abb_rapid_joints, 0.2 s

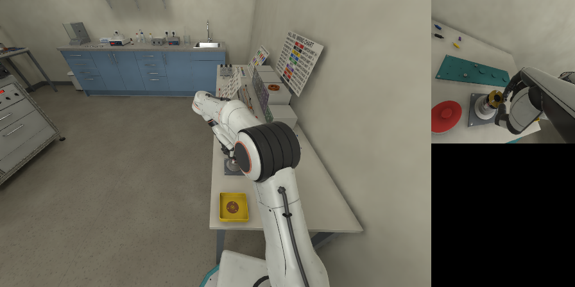R joints -34 34 75 -69 128 99, 562 214 114, 0 -4 -100, -32 -95 4, 6, tips 24 47 155, 25 89 158, 9 61 101, -14 57 89, -31 56 82. Torso joints 459. Camera 23 176 682, 72 17 -68, 23 -97 0
MoveAbsJ [-34.2,34.5,74.9,-69.1,128.1,98.7], vmax, fine, tool0;
g_MoveTo 6.5;
Set_thumb [24.2,47.3,154.6];
Set_index [24.7,89.1,157.9];
Set_middle [9.3,61.1,101.4];
Set_ring [-13.5,57.0,89.2];
Set_little [-31.0,56.4,81.9];
Set_torso [459.5];

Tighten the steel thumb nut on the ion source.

MoveAbsJ [-35.2,33.7,76.0,-68.4,127.8,99.9], vmax, fine, tool0;
g_MoveTo 5.0;
Set_thumb [24.5,47.3,154.6];
Set_index [25.3,84.9,156.7];
Set_middle [8.8,61.7,104.4];
Set_ring [-14.1,57.1,91.9];
Set_little [-30.7,56.2,84.0];
